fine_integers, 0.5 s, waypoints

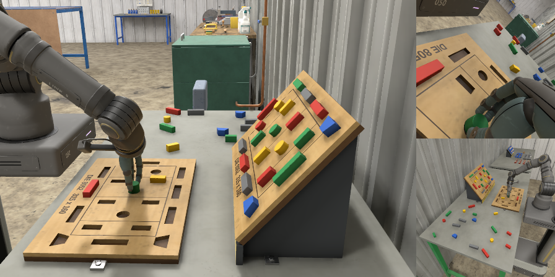R 359 -145 39, -3 2 -100, 1 100 2, 18, tips 14 22 104, 18 52 105, 3 54 105. Base. Camera 564 -933 433, -4 94 -34, 100 4 -1
35855,-14504,3941,-118,-31137,-289,1821,1364,2207,10441,1836,5214,10547,312,5361,10470,0,0,0

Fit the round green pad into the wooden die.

35895,-14562,2581,-110,-31142,-276,265,1488,3877,9941,1728,4079,10128,331,5066,10369,1,-6,1
